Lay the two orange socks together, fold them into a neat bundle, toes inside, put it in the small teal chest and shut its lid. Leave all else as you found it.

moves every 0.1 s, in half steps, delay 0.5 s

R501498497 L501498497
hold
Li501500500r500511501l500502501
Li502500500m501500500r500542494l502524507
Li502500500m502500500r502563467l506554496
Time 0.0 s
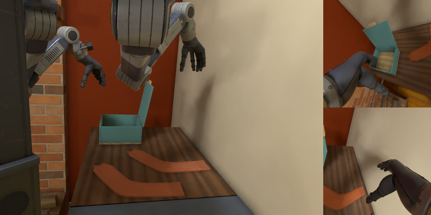C514 R532510494500600500559500581096t515488623i521606624m504606625r487607622l472604602e480513434 L426537509500600500441500419096t515512623i521394624m504394625r487393622l472396602e368541454

Lr503551448l507561468
Ll505539455
Ll501511465
Ll500499484
Lr500499495l500499494
hold
Ri501500500r500489501l500498501
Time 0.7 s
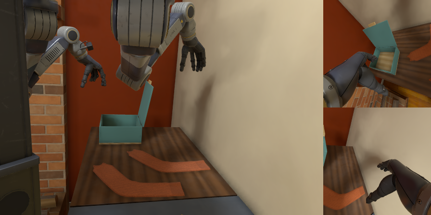C514 R532510494500600500559500581096t515488623i521606624m504606625r487607622l472604602e480513434 L426537509500600500441500419096t515512623i523394624m506394625r489457591l477450598e368541454

Ri502500500m501500500r500458494l502476507
Ri502500500m502500500r502437467l506446496
Rm502500500r503449447l507439468
Rr502477457l505461455
Rl501489465
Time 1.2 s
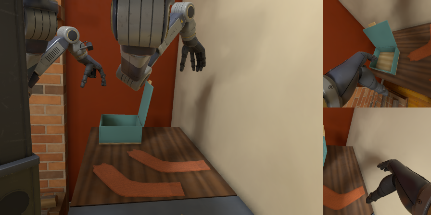C514 R532510494500600500559500581096t515488623i521606624m504606625r487607622l472604602e480513434 L426537509500600500441500419096t515512623i523394624m506394625r490460567l478461560e368541454

Rr500500496l500500486
Rr500500498l501500497
Rr500500498l501500498 B500503499
Rr500500498 B500510495
Rr500500498 B499521490
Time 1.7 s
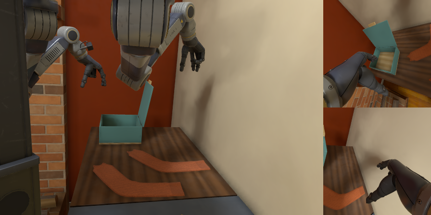C514 R532510494500600500559500581096t515488623i523606624m506606625r490539574l479538577e480513434 L426537509500600500441500419096t515512623i523394624m506394625r490460566l478461560e368541454

Rr500500498l500500498 B499531485
R489498502 B499539481
B499546478
Rr500501499l500501499 B498552475
B499555473
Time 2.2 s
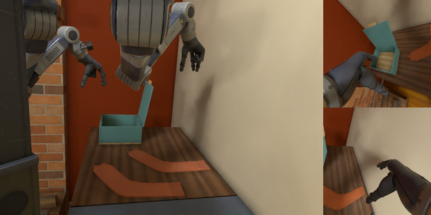C514 R532510494500600500560500580096t515488623i523606624m506606625r490539569l479538562e479513434 L426537509500600500441500420096t515512623i523394624m506394625r490460566l478461560e367541455

B499556472
B499555473
B499553474
B499549476
B499543479
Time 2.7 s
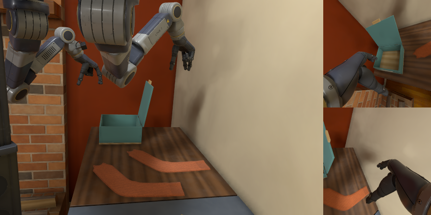C514 R521510500500600500565500576096t515488623i523606624m506606625r490539567l479539560e465513444 L417537523500600500435500424096t515512623i523394624m506394625r490460566l478461560e355541473

B499534483
B499525488
B499516492
hold
hold
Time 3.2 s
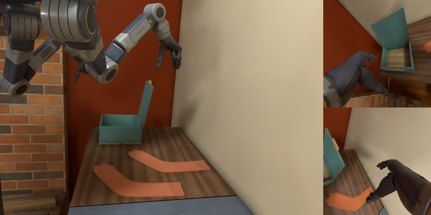C514 R509510508500600500573500569096t515488623i523606624m506606625r490540566l479539559e447513458 L407538542500600500427500431096t515512623i523394624m506394625r490460566l478461560e341541498

hold
hold
hold
hold
hold
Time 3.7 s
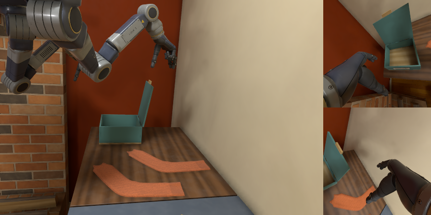C514 R504510512500600500576500565096t515488623i523606624m506606625r490540566l479539559e440513464 L404538550500600500425500434096t515512623i523394624m506394625r490460566l478461560e336541509

hold
hold
hold
R501496497502500499500
R505488497503502498500
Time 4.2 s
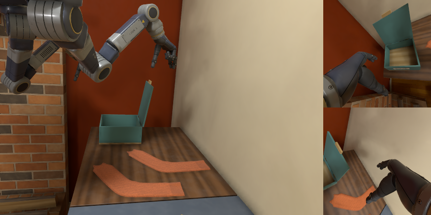C514 R504510512500600500576500566096t515488623i523606624m506606625r490540566l479539559e440513464 L404537550500600500425500434096t515512623i523394624m506394625r490460566l478461560e336541509

R512476497507504496500e521500498
R520464494513508494500e533502495
R526456492514508493500e537500495
R529448490518510491500e543498493
R531440489519510490500e553500489
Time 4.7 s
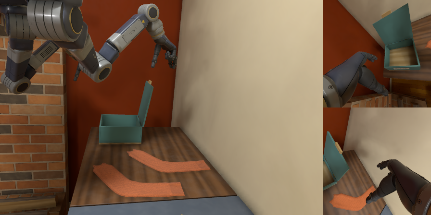C514 R504510511500600500576500566096t515488623i523606624m506606625r490540566l479539559e440513464 L404537550500600500425500434096t515512623i523394624m506394625r490460566l478461560e336541509

R530434487520510487500e559500485
R529430486522510486500e565500479
R525432483523508485500e569500474
R519436482522506486500e572500467
R513444484519504485500e574498460
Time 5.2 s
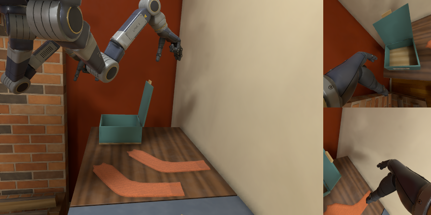C514 R510500511507599511580488559096t515488623i523606624m506606625r490540566l479539559e448513463 L404537550500600500425500434096t515512623i523394624m506394625r490460566l478461560e336541509

R507454486516502487500e576498452
R503470486511502488500e574498446
R498486487508500490500e573498440
R494504484503498493500e570498432
R493524483e564496426
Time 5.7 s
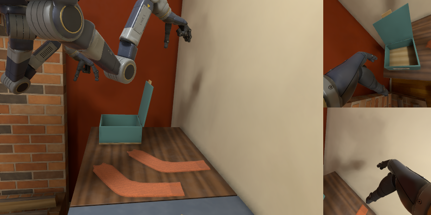C514 R518482509522593529581466548096t515488623i523606624m506606625r490540566l479539559e466513457 L404537550500600500425500434096t515512623i523394624m506394625r490460566l478461560e336541509

R493542483496498501500e557494424
R494560480491498504500e551494421
R494574473487500509500e545492420
R494584466484502513500e538492420
R497592459482502517500e530492422
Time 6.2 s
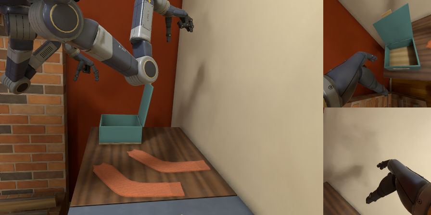C514 R519475506532587536577453544096t515488623i523606624m506606625r490540566l479539559e487512441 L404537550500600500425500434096t515512623i523394624m506394625r490460566l478461560e336541509

R495596453482504519500e523492427
R495594448482508519500e518492430
R492590445482508519500e515490435
R492584445483508518500e509492441
R491574446485510517500e506492448
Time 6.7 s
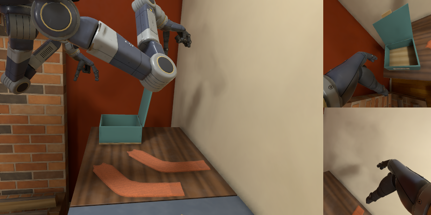C514 R517493500528592528579462548096t515488623i523606624m506606625r490540566l479539559e500511419 L404537550500600500425500434096t515512623i523394624m506394625r490460566l478461560e336541509

R490562449487510516500e503492457
R490552456488508515500e501496466
R491540465492506513500e499498474
R493526476493504507500e501498483
R496512486495502503500e501496494
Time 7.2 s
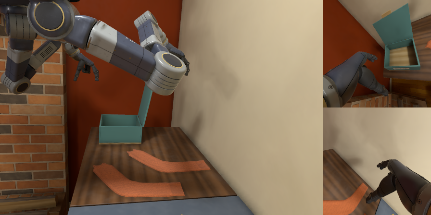C514 R515519486512599511587484547096t515488623i523606624m506606625r490540566l479539559e504509400 L404537550500600500425500434096t515512623i523394624m506394625r490460566l478461560e336541509

hold
R499500498
hold
hold
hold
